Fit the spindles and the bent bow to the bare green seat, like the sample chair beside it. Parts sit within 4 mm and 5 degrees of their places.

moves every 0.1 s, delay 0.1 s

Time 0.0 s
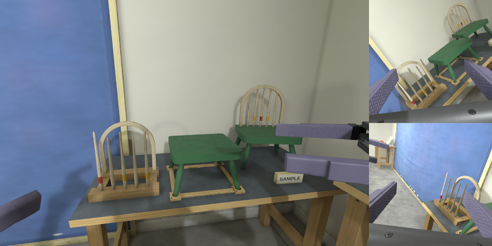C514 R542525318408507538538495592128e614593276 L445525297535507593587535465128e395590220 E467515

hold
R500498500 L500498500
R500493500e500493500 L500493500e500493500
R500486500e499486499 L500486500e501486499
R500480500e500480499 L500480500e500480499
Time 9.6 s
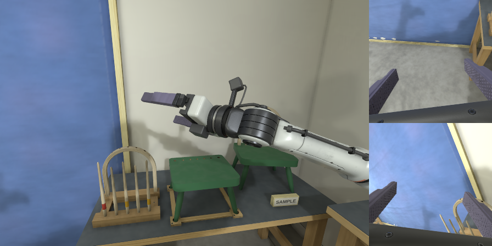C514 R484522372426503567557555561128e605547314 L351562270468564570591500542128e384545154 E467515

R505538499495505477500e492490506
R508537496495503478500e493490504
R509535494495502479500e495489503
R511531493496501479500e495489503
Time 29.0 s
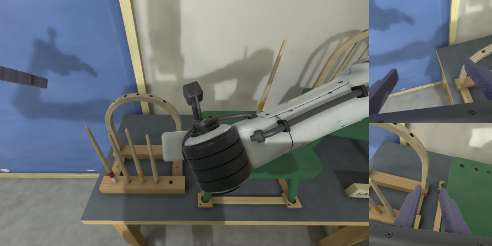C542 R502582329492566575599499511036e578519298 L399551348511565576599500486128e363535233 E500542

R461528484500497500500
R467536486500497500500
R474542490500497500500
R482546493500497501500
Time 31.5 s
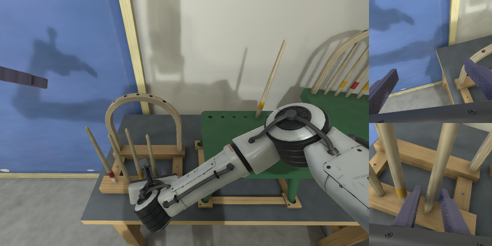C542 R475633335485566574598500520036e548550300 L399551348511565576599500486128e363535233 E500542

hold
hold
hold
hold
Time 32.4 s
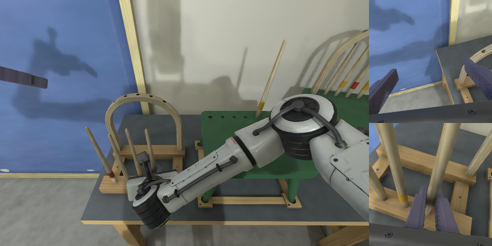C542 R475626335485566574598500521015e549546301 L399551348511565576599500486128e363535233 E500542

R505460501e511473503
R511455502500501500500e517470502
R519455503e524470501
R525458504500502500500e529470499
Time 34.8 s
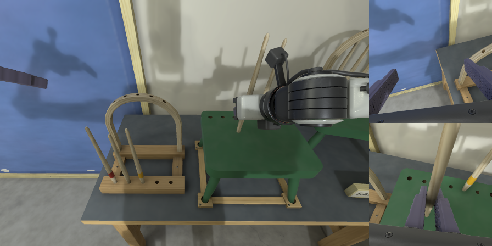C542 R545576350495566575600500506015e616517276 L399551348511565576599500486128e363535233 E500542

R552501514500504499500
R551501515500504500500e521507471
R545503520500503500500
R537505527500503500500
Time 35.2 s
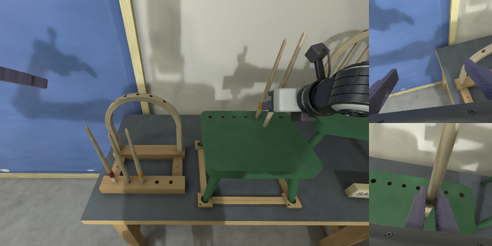C542 R565576355499566575600500502015e627521263 L399551348511565576599500486128e363535233 E500542

R525507532
R514507534
R506507530
R501505523
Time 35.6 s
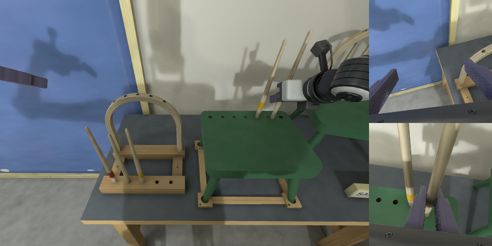C542 R577579369501566575600500499015e627523264 L399551348511565576599500486128e363535233 E500542

R499503512
R499500504
hold
hold
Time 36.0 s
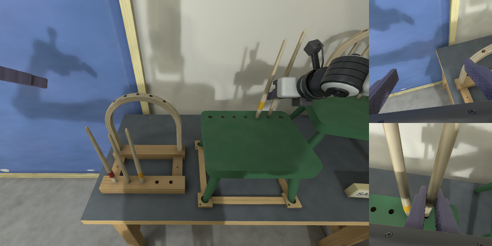C542 R577580375501566575600500499015e624523268 L399551348511565576599500486128e363535233 E500542

R500504500500500500504
R501508500
R501510500
R500510500
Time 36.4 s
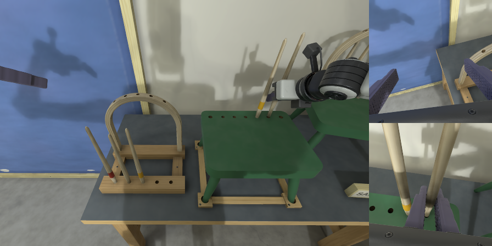C542 R577583375501566575600500499015e624524268 L399551348511565576599500486128e363535233 E500542

R500512500
R500514500
R500514500
R500513500
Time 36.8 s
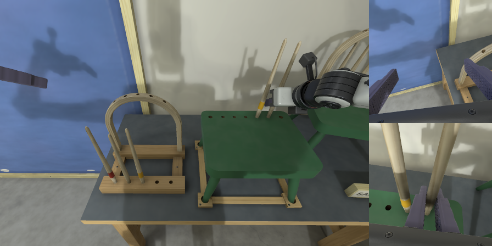C542 R577587375501566575600500499015e624526269 L399551348511565576599500486128e363535233 E500542

R500508500500499500500
hold
hold
R500501500
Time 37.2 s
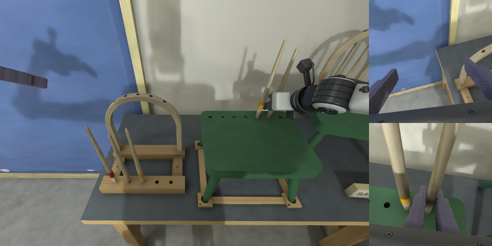C542 R577591375500566575600500500015e624527269 L399551348511565576599500486128e363535233 E500542

hold
R500501500500500500510
R500501500500500500509
hold
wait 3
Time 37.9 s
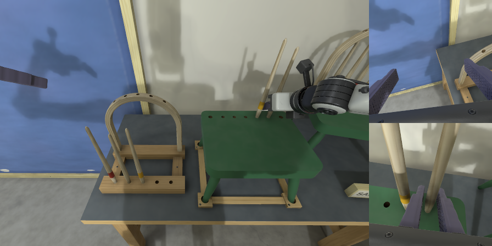C542 R577591375500566575600500500024e624527269 L399551348511565576599500486128e363535233 E500542

R500496495
R500490487
R500484478e509491484
R500478471e512491478
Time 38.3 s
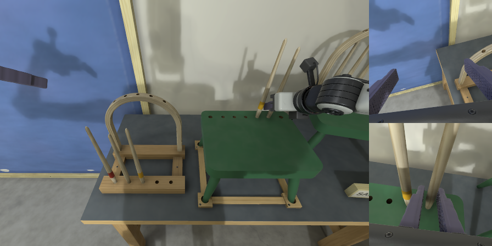C542 R577589373500566575600500500024e626527267 L399551348511565576599500486128e363535233 E500542

R493478467500500500512
R482483467499499500500
R469489471499498500500
R458496476500496500500
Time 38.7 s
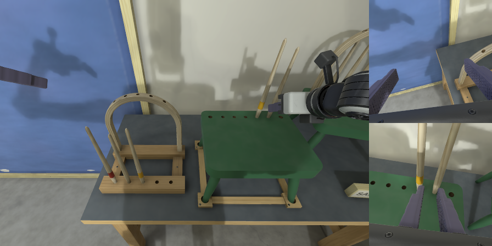C542 R574581359499566575600500501025e630524259 L399551348511565576599500486128e363535233 E500542

R452502480500496500500
R450504481500496500500
R450503481500495500500
R451503481500495500500e473491530
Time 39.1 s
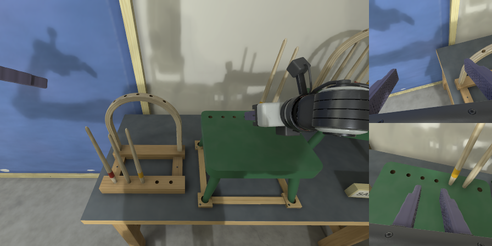C542 R551580348495566575600500507036e624522268 L399551348511565576599500486128e363535233 E500542

R451503482500496501500e469489531
R450503482500496501500e464493532
R450503481500496500500
R451503480500495500500
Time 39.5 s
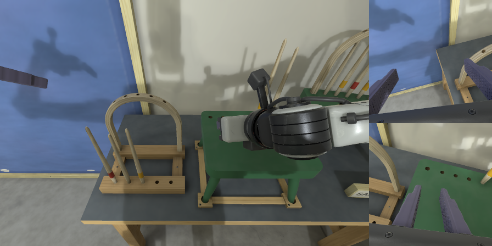C542 R532582341490565575599500513036e610518282 L399551348511565576599500486128e363535233 E500542

R451503481500495500500
R451503481500496500500
R451505481500496500500
R451508482500495501500
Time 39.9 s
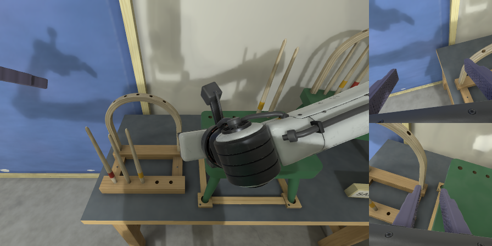C542 R507583331485565574598500520036e590518294 L399551348511565576599500486128e363535233 E500542

R452512483501495501500
R454518484501495500500
R458526486500495500500
R463533489500495501500
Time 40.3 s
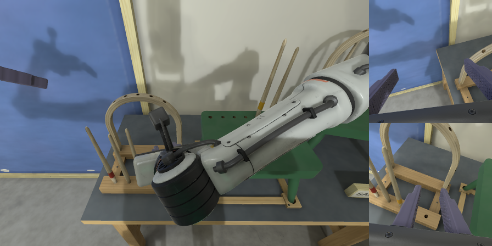C542 R486590324480565574596500527036e568522301 L399551348511565576599500486128e363535233 E500542

R468539492500495501500
R474544495500495500500
R479547497500496500500e477526499
R483548498500496500500
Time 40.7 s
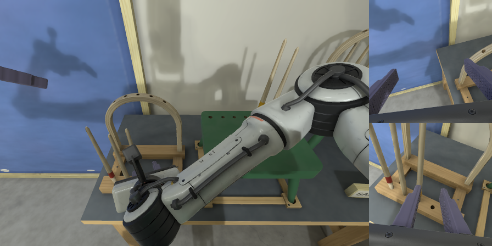C542 R473608321475564572594500533036e553533302 L399551348511565576599500486128e363535233 E500542

R487542499
R491532500500497501500
R494520500
R498508500
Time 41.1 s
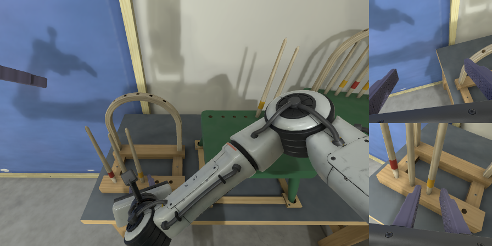C542 R467624321472564571593500537036e546544300 L399550348511565576599500486128e363535233 E500542

hold
hold
R497505510
R493510519
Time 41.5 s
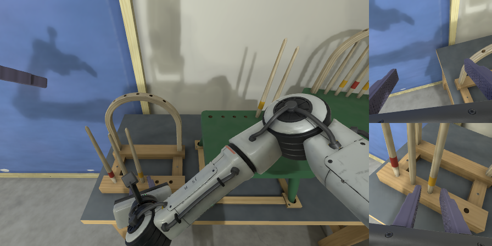C542 R467625321471564571593500537036e546545300 L399550348511565576599500486128e363535233 E500542

R491512524
R491513524
R492511521e500511498
R494508516e504515498
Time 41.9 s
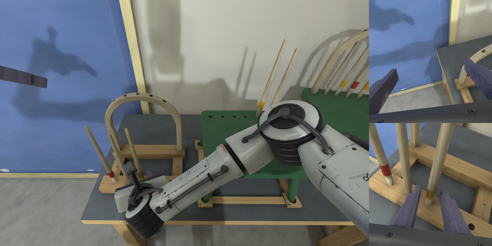C542 R463631332472564571593500537036e545548300 L399550348511565576599500486128e363535233 E500542

R497505509e503512498
hold
hold
R501500500500500500464
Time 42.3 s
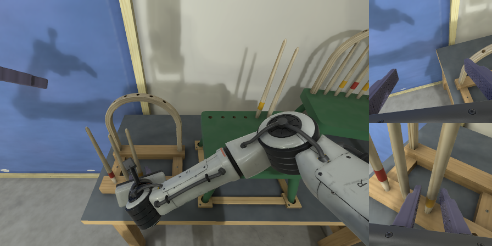C542 R462633335471564571593500537036e545553299 L399551348511565576599500486128e363535233 E500542

hold
hold
hold
hold
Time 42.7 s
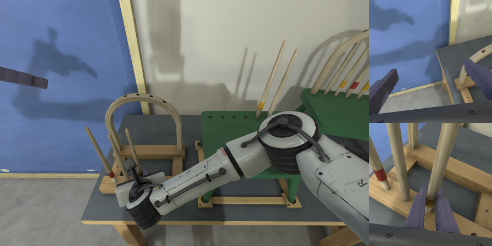C542 R462633335471564571593500537015e546553299 L399551348511565576599500486128e363535233 E500542

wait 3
R499489500
R499477499
R500470500
R502467500
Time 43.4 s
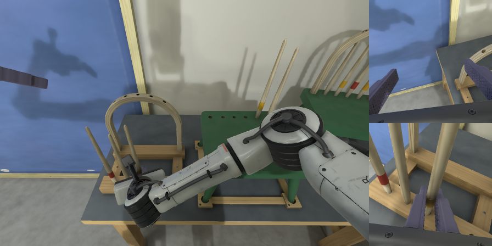C542 R462630335471564571593500537015e546550300 L399551348511565576599500486128e363535233 E500542

R506462501
R512459502500501500500
R522460503500504500500
R530463503500506500500
